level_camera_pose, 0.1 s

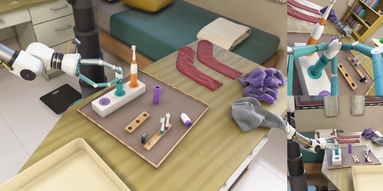R -78 540 715, 96 27 4, 6 -4 -100, 27, tips 0 -23 199, 16 8 198, -17 8 199. Camera 690, 3 67 74, 100 -4 0
R481635429596527504506496400027t500500500i500500500m500500500

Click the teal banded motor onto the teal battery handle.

R481637429596528504506495400012t500524493i487481492m512483494
